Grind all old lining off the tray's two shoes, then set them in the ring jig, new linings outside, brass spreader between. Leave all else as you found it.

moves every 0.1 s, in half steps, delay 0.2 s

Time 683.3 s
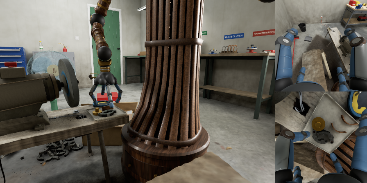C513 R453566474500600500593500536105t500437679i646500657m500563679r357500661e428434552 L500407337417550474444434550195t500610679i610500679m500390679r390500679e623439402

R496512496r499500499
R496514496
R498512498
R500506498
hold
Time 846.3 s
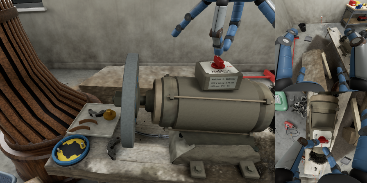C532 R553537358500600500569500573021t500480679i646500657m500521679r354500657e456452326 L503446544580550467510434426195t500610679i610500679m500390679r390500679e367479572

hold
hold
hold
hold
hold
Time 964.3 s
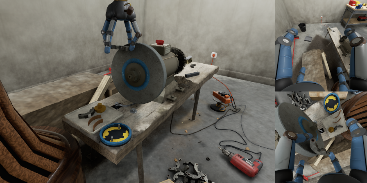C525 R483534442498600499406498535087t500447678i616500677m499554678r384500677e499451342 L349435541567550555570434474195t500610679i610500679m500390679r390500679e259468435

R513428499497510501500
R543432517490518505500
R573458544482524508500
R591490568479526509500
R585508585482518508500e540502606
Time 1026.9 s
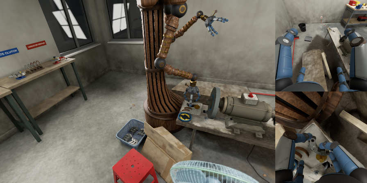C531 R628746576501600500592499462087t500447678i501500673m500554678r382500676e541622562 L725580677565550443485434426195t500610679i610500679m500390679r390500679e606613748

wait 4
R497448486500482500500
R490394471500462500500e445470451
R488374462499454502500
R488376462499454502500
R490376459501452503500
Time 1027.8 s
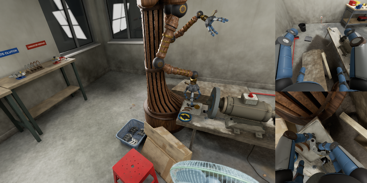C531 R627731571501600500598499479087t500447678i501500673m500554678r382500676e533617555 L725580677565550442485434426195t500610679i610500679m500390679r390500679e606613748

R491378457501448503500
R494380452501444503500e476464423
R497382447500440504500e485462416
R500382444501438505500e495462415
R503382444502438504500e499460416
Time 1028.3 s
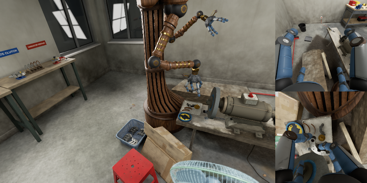C531 R624694558499600501594501533087t500447678i501500673m500554678r382500676e526608536 L725580677565550442485434426195t500610679i610500679m500390679r390500679e606613748

R509386438502436504500e509462415
R519396432503438507500e523468418
R548420424505446508500e551484426
R576448415505454508500
R595476415505464508500
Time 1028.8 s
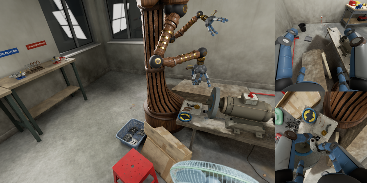C531 R626667542495600502566501575087t500447678i501500673m500554678r382500676e533601515 L725580677565550442485434426195t500610679i610500679m500390679r390500679e606613748

R601494416503472507500
R602500423503478507500e597506458
R598502430503484507500e596496457
R595506442503490507500e594492463
R594510451501496505500
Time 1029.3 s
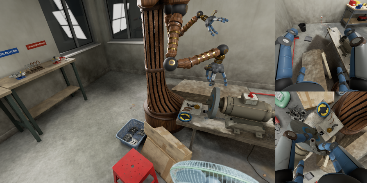C531 R651662519486599506541500591087t500447678i501500673m500554678r382500676e562604503 L725580677565550443485434426195t500610679i610500679m500390679r390500679e606613748

R594514456500498507500
R593514457500500507500
R585518462500502507500e587468468
R566526472501502505500e566458463
R543532482e540470475
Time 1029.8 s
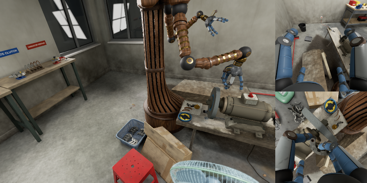C531 R675665506478597509537500593087t500447678i501500673m500554678r382500676e591599495 L725580677565550443485434426195t500610679i610500679m500390679r390500679e606613748

R524534491498500499500
R516528500
R523514504
R530504501
R531502495
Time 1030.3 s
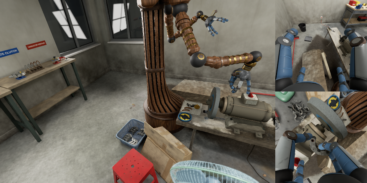C531 R685672503475596510537500593087t500447678i501500673m500554678r382500676e601596493 L725580677565550443485434426195t500610679i610500679m500390679r390500679e606613748

R530502488r492501496
R527502481t500528490m501460484r484501493
R525500478t500527490r478500490
R518496478t500528490m502459483
R509484482r495497497
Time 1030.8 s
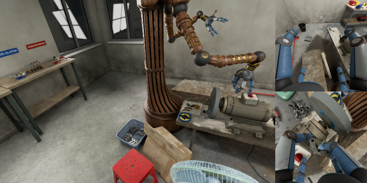C531 R691672501476596510537500593087t500447678i501500673m500554678r390502680e607593492 L725580677565550443485434426195t500610679i610500679m500390679r390500679e606613748

R500466488r504499502
R491464480
R475482460
R474500457
R485504475
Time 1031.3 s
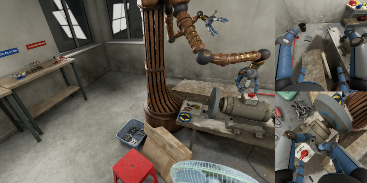C531 R691666495476597509537500593087t500447678i501500673m502554678r381500676e605590488 L725580677565550443485434426195t500610679i610500679m500390679r390500679e606613748

hold
hold
hold
hold
R503518502
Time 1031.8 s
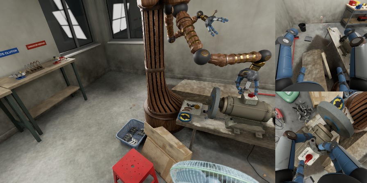C531 R688666490476597510538500593087t500447678i501500673m502554678r382500677e603589487 L725580677565550443485434426195t500610679i610500679m500390679r390500679e606613748

R503532502
R508530507
R514520511
R520510517
R520502521
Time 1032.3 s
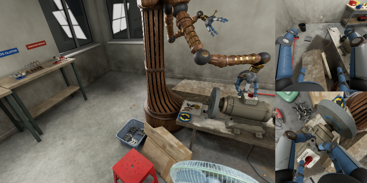C531 R689671490476596510538500593087t500447678i501500673m502554678r382500677e605590489 L725580677565550443485434426195t500610679i610500679m500390679r390500679e606613748

R515500525e506510510
R512500530r498504499
R507500535r497508499
R502500536r498512499
R498498534t500527491m500460484r500515501
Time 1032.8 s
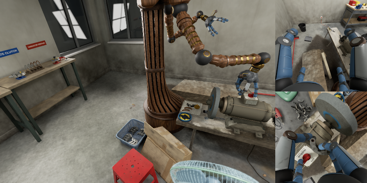C531 R692672495476597509540501592087t500447678i501500673m502554678r383490677e607592491 L725580677565550442485434426195t500610679i610500679m500390679r390500679e606613748

R498490527t500527490r506513503
R499470513t500528490m500459483r509504504
R502454501
R505466496
hold
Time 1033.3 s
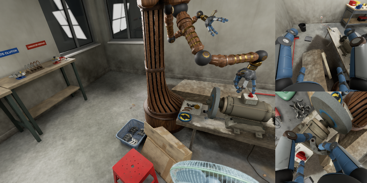C531 R692667501476597509538500592087t500447678i501500673m502554678r384502678e606592490 L725580678565550443485434426195t500610679i610500679m500390679r390500679e606613748

hold
hold
hold
R457496521498500496500e441502486
R411494540496500491500e389504478
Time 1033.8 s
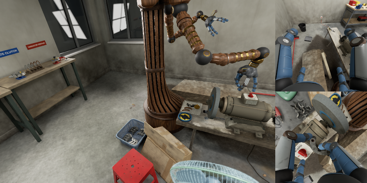C531 R692665500476597510538500593087t500447678i501500673m502554678r386501678e607591490 L725580677565550443485434426195t500610679i610500679m500390679r390500679e606613748

R387492549496500491500e369490473
R385492553498500492500e369490485
R387494554498502492500e367502505
R391498554498508492500e367510521
R406500560493524491500
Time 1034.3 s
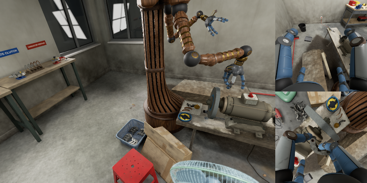C531 R668663510484599506538500593087t500447678i501500673m502554678r386501678e575591487 L725580677565550442485434426195t500610679i610500679m500390679r390500679e606613748

R425504567491540488500
R444514567490546485500
R458528559492544486500
R480552537493528489500
R501570514493512491500e467514536
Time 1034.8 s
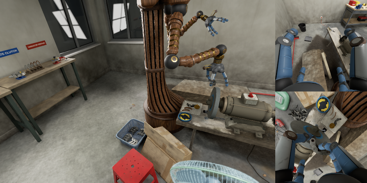C531 R646664526499600500564501577087t500447678i501500673m503554678r387501678e547598501 L725580677565550442485434426195t500610679i610500679m500390679r390500679e606613749

R512564500e486514527
R516546496498500499500
R514524497
hold
R502500501
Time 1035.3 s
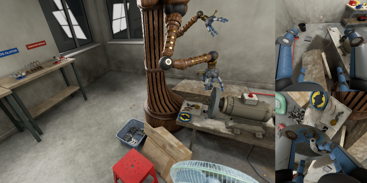C531 R647679528504600496571500571087t500447678i501500673m503554678r387501678e546602507 L725580677565550443485434426195t500610679i610500679m500390679r390500679e606613749

hold
hold
hold
hold
hold
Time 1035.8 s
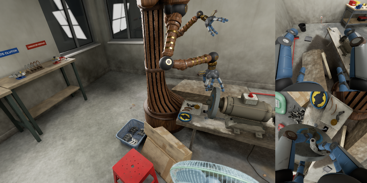C531 R647679528504600496571500571087t500447678i501500673m503554678r387501678e545602507 L725580677565550443485434426195t500610679i610500679m500390679r390500679e606613748

hold
hold
hold
hold
hold
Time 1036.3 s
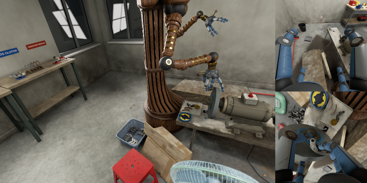C531 R647679528504600496571500571087t500447678i501500673m503554678r387501678e545602507 L725580677565550443485434426195t500610679i610500679m500390679r390500679e606613748

hold
hold
hold
hold
hold
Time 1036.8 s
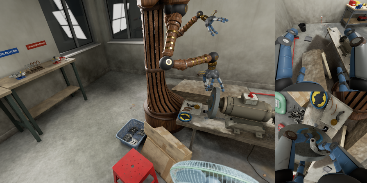C531 R647679528504600496571500571087t500447678i501500673m503554678r387501678e545602507 L725580677565550443485434426195t500610679i610500679m500390679r390500679e606613749

hold
hold
hold
hold
hold
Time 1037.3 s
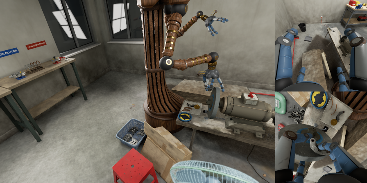C531 R647679528504600496571500571087t500447678i501500673m503554678r387501678e545602507 L725580677565550443485434426195t500610679i610500679m500390679r390500679e606613748

hold
hold
hold
hold
hold
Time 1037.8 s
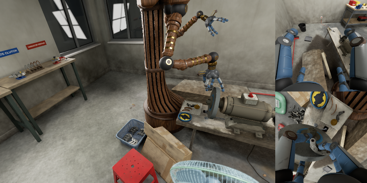C531 R647679528504600496571500571087t500447678i501500673m503554678r387501678e545602507 L725580677565550443485434426195t500610679i610500679m500390679r390500679e606613748

hold
hold
hold
hold
hold
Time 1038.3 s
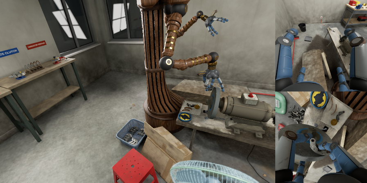C531 R647679528504600496571500571087t500447678i501500673m503554678r387501678e545602507 L725580677565550443485434426195t500610679i610500679m500390679r390500679e606613748

hold
hold
hold
hold
hold
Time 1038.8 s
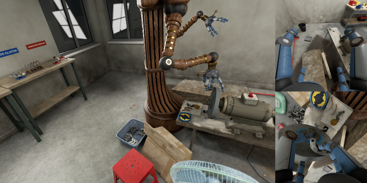C531 R647679528504600496571500571087t500447678i501500673m503554678r387501678e545602507 L725580677565550443485434426195t500610679i610500679m500390679r390500679e606613748

hold
hold
hold
hold
hold
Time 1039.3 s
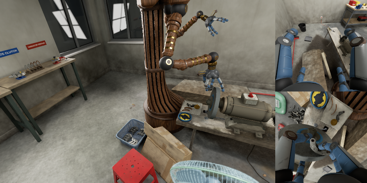C531 R647679528504600496571500571087t500447678i501500673m503554678r387501678e545602507 L725580677565550443485434426195t500610679i610500679m500390679r390500679e606613748

hold
hold
hold
hold
hold
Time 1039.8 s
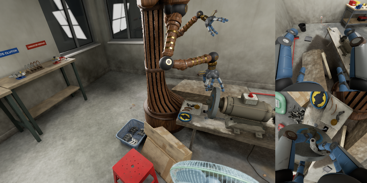C531 R647679528504600496571500571087t500447678i501500673m503554678r387501678e545602507 L725580677565550443485434426195t500610679i610500679m500390679r390500679e606613748

hold
hold
hold
hold
hold
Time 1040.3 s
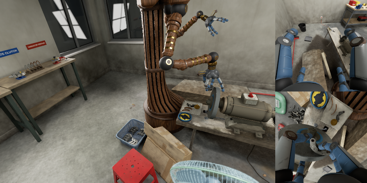C531 R647679528504600496571500571087t500447678i501500673m503554678r387501678e545602507 L725580677565550443485434426195t500610679i610500679m500390679r390500679e606613748

hold
hold
hold
hold
hold
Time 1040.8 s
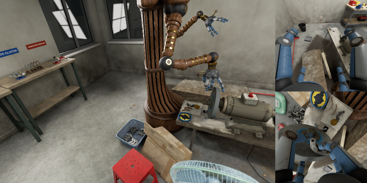C531 R647679528504600496571500571087t500447678i501500673m503554678r387501678e545602507 L725580677565550443485434426195t500610679i610500679m500390679r390500679e606613748

hold
hold
hold
hold
hold
